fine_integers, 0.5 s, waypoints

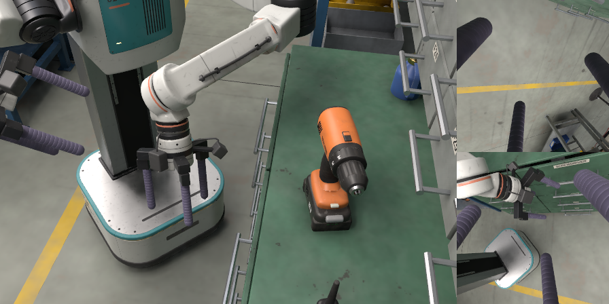R 583 -332 418, 26 73 -63, 96 -15 23, 116. L 627 -174 156, 37 -18 -91, 88 -24 41, 116. Camera 1169 -429 919, -58 40 -71, 56 83 0
58279,-33158,41825,-18410,-17444,-10772,11600,62727,-17369,15590,21995,16541,2763,11580

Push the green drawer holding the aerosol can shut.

done
